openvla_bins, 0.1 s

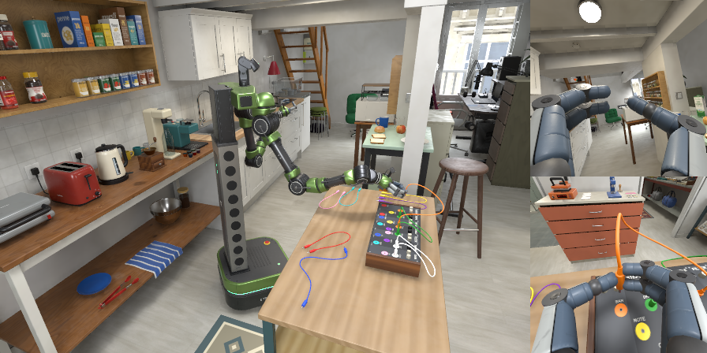R 690 83 1548, 80 50 -34, -52 28 -81, 3, tips 0 -9 127, 12 11 130, -12 11 130. L 199 -579 2433, 48 -76 44, 87 34 -35, 21, tips 0 20 130, 12 -18 131, -12 -18 131. Base. Camera 877, -5 -92 -39

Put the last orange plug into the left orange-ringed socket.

128 136 132 122 133 121 0 128 128 128 128 128 128 128 128 128 128 128 128 128 128 128 42 128 128 128 128 128 128 128 128 128 128 128 128
